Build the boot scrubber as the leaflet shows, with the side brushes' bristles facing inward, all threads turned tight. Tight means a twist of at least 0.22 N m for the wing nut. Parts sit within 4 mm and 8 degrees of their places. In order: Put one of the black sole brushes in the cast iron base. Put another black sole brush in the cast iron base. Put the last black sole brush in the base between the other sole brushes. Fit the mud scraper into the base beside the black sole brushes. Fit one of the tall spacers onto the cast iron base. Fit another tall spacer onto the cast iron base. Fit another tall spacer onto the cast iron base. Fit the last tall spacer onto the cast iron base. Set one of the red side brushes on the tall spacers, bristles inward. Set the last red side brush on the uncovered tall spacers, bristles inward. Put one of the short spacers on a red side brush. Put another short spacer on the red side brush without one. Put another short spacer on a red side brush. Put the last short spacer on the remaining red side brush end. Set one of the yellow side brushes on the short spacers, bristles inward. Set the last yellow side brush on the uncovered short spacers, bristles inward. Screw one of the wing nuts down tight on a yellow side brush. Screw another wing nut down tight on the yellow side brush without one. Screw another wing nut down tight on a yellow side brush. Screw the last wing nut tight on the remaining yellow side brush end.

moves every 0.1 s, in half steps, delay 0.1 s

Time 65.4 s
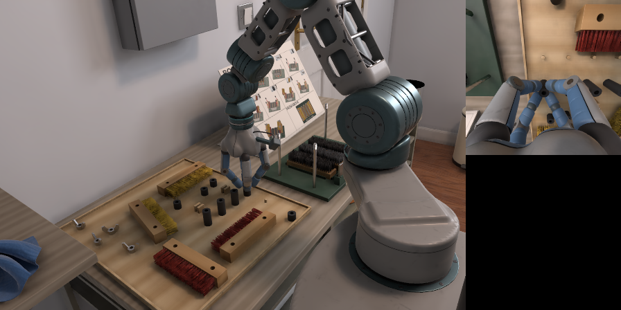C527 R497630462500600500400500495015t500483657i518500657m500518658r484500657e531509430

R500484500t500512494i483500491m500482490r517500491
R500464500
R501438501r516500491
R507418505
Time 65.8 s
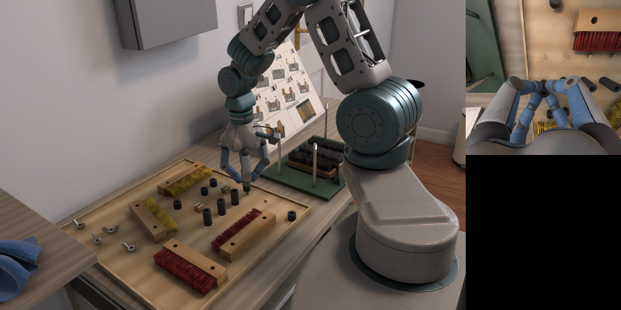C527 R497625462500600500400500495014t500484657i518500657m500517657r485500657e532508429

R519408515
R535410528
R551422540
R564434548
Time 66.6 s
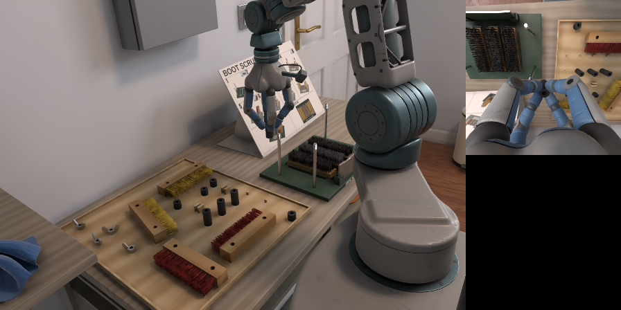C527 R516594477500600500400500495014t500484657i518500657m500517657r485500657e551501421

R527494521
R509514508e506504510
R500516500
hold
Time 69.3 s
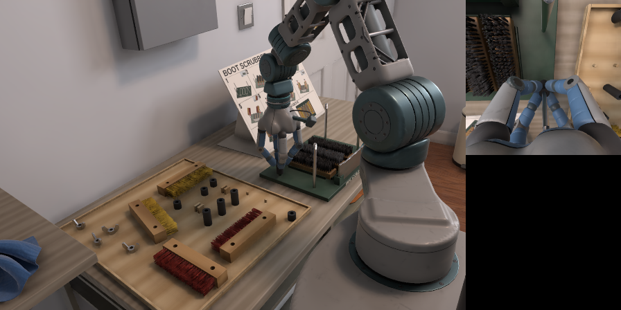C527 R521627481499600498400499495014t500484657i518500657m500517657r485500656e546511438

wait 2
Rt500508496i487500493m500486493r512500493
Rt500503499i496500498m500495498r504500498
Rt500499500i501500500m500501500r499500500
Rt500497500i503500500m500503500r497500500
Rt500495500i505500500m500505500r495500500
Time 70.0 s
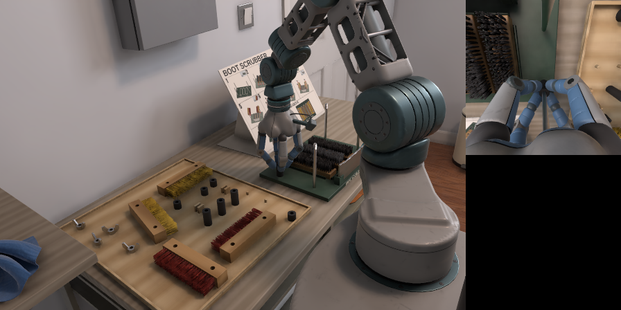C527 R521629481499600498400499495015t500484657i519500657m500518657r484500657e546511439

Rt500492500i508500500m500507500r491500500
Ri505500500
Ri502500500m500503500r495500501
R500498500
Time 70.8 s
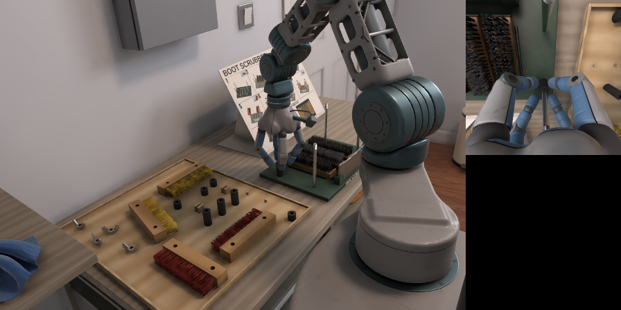C527 R521625481499600498400499495032t500474657i526500657m500525657r474500658e547510437

R499406499
R493402495
R478410482
R459426466
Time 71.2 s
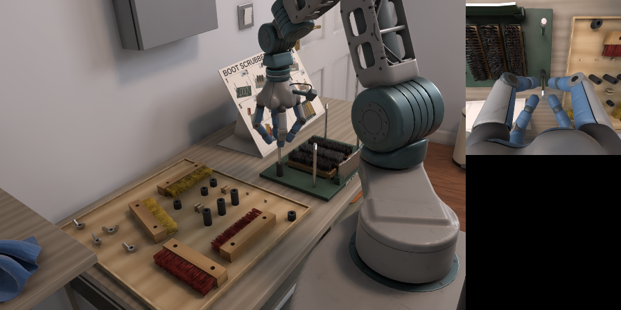C527 R521606481499600499400498495032t500474657i526500657m500525657r474500658e551504427

R439460450e492492467
R427492439500500497500e482496476
R425514433
R422522433
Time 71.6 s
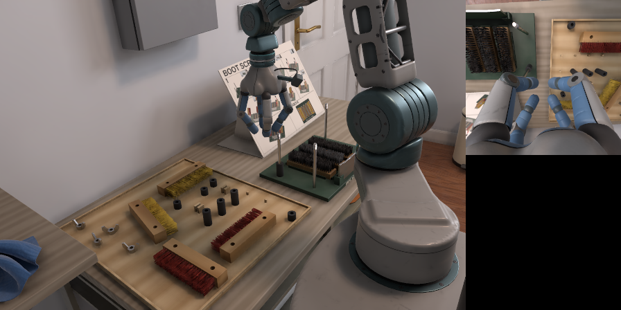C527 R510597471499600499400499495032t500474657i526500657m500525657r474500658e550501420

R424532436
R433542442500498500500
R449558455
R464572468501500501500
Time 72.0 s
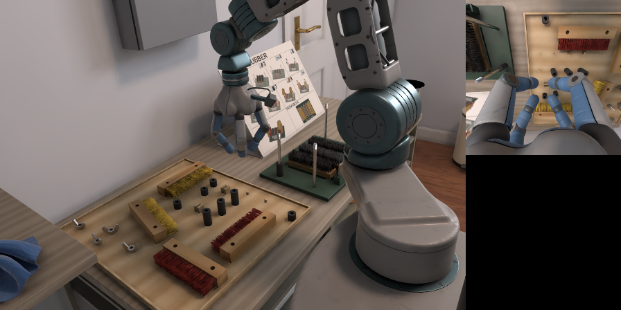C527 R494603458500600499400500495032t500474657i526500657m500525657r474500658e541502418

R480574483
R491564492
R499546499
R501530499
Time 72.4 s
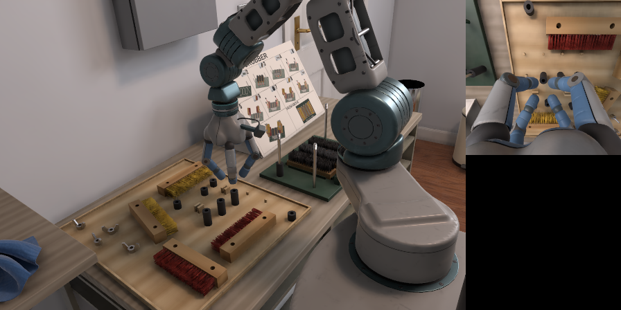C527 R489618453500600500400500495032t500474657i526500657m500525657r474500658e532505421

R503516500
hold
hold
hold
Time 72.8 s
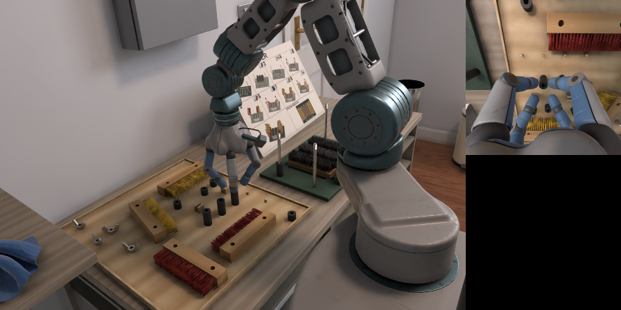C527 R489623453500600500400500495032t500474657i526500657m500525657r474500658e530506423

hold
R497516500
R497532500500500497500
R497536500
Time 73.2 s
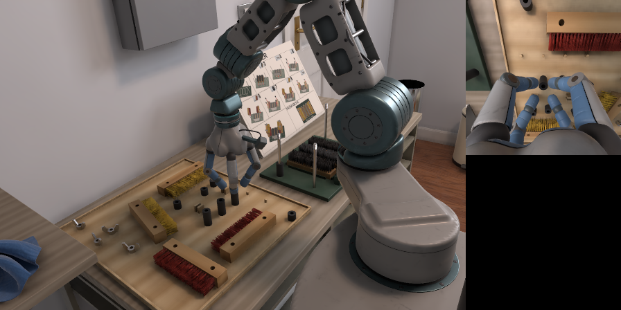C527 R489625453500600500400500495032t500474657i526500657m500525657r474500658e529506424

R500530500
R500516500
R500506500
hold
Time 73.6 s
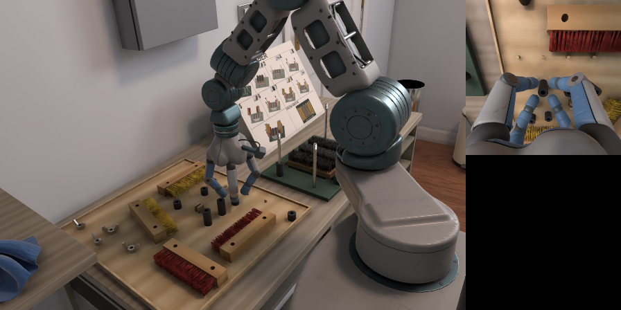C527 R488630453501600500400501495032t500474657i526500657m500525657r474500658e525509426

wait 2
Rt500504500i496500500m500495500r505500500
hold
Rt500504500i496500500m500495500r505500500
Rt500505500i496500500m500495500r506500500
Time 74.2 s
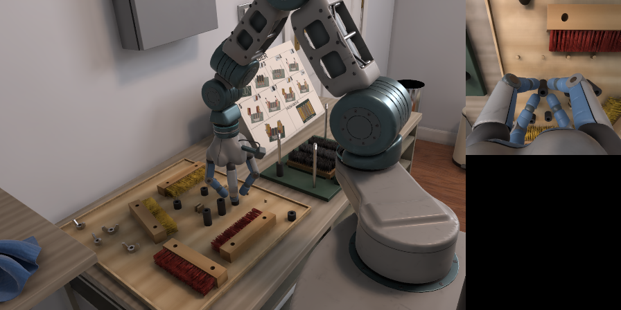C527 R489630453501600500400501495025t500478657i523500657m500522658r478500658e525509426

Ri496500500m500495500r505500500
Rt500505500i496500500m500495500r506500500
Rt500502500i496500500m500495500r506500500
Rt500502499i498500499m500496498r504500498
Rt500506496i491500495m500490494r510500494
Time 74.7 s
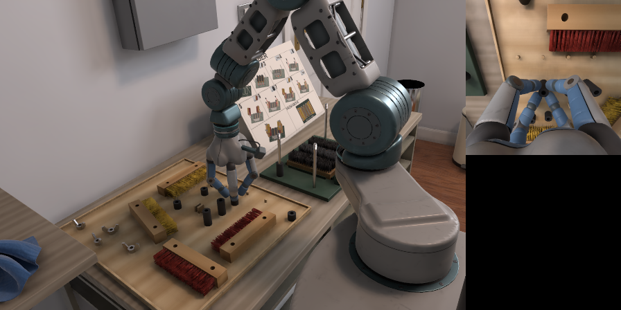C527 R489630453501600500400501495017t500482658i519500658m500518658r483500659e525509426

Rt500511494i484500491m500483490r517500490
R500490500t500512494i482500491m500481490r518500490
R500472500i483500491m500482490
R500448500t500511495
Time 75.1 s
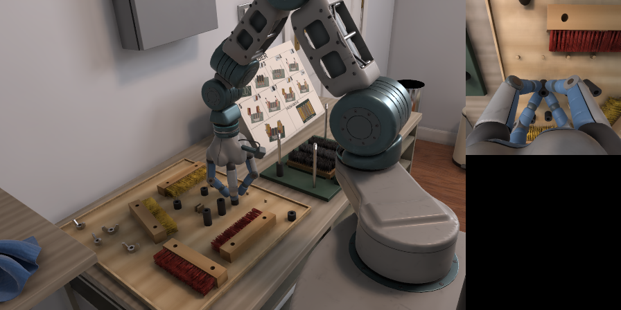C527 R489630453501600500400501495015t500483657i518500657m500516657r484500657e525508426

R500422500
R505406506m500483491
R517400517
R535410533
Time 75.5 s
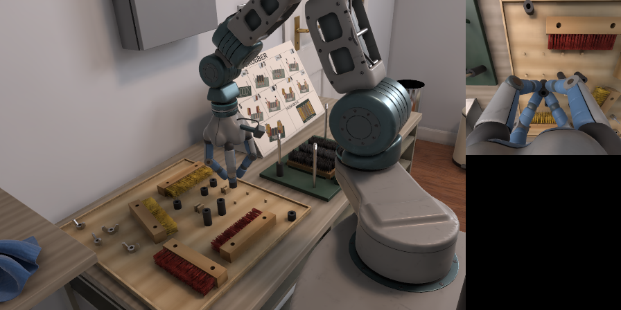C527 R489617453501600500400501495014t500483657i518500657m500516657r485500657e533503420

R551428551
R564450566
R572466572
R578476575500500500500
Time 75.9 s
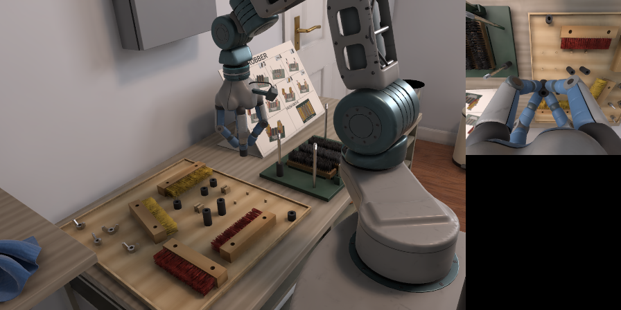C527 R499598463500600500400500495014t500483657i518500657m500516657r485500657e544501417

R578478575
R578478575e532508530
R575478575
R576478577
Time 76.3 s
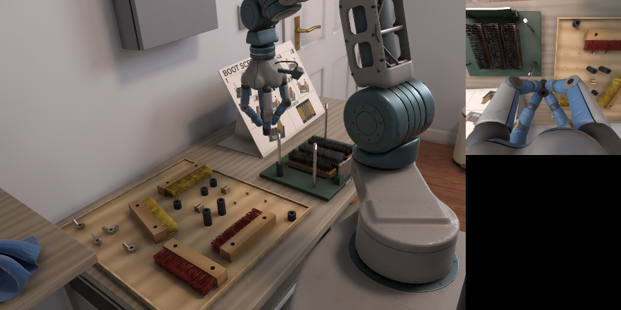C527 R513594477500600500400500495014t500483657i518500657m500516657r485500657e551502422

R575478575
R575478575
R576478574
R575478575
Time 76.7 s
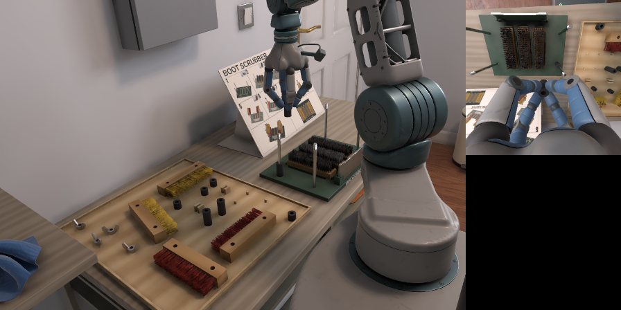C527 R531588495500600500400500495014t500483657i518500657m500516657r485500657e555505430

R575478575
R576478577
R578478575
R574488574
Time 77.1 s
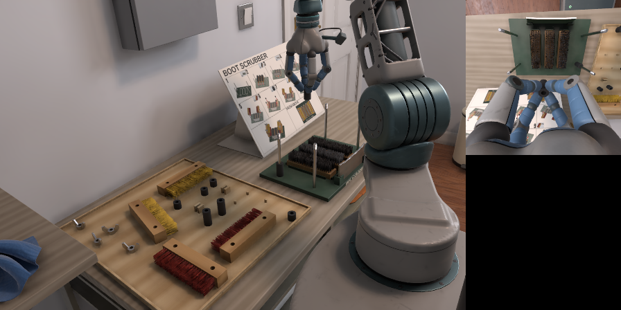C527 R547584511500600500400500495014t500483657i518500657m500516657r485500657e559510441

R570508569
R553532554
R529554533
R510556515
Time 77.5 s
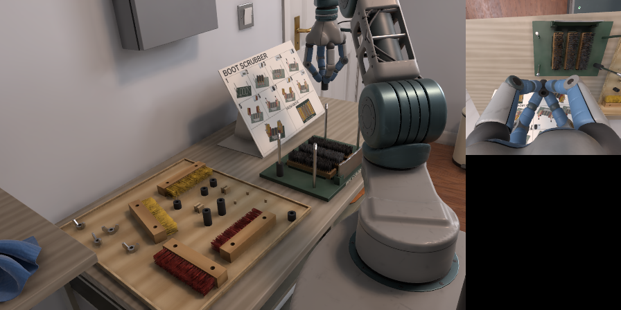C527 R562585525500600499400500495014t500483657i518500657m500516657r485500657e563521453

R501544504
R500526500
hold
hold
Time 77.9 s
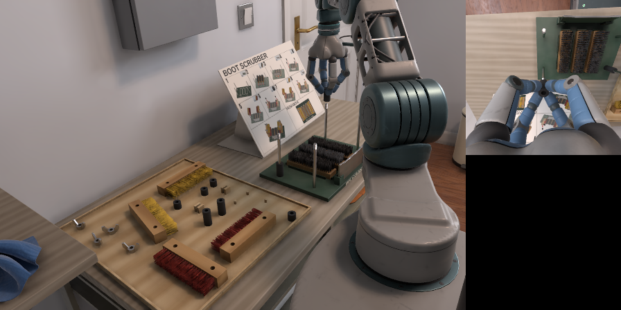C527 R563594527500600500400500495014t500483657i518500657m500516657r485500657e564523455

hold
hold
R499508501500502503500
R497514503
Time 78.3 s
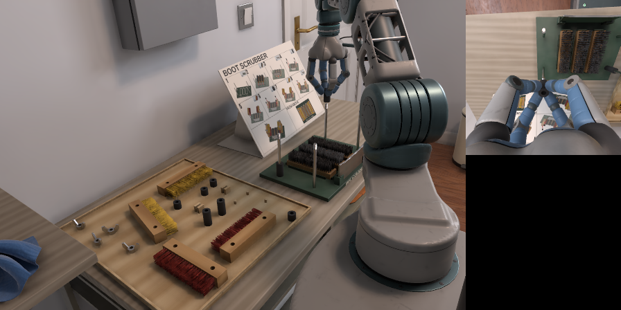C527 R563594527500600500400500495014t500483657i518500657m500516657r485500657e564523455

R500516503499500501500
R500514500
R500508500i483499491m501483491r517499490
Ri483499491m501483491r517499490
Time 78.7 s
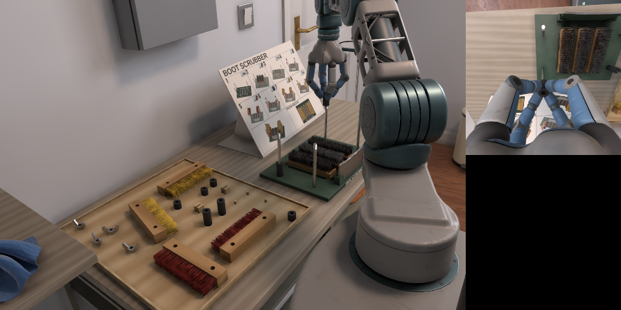C527 R563598528499600499400499495014t500483657i518500657m500516657r485500657e565524456

R500500500i483499491m501483491r517499491
Ri483499491m501483491r517499491
Ri483499491m501483491r517499491
R500510500i483499491m501483491r517499491
R500526500i483499491m502483491r517499491
R501550499i483499491m502483491r517499491e508514506
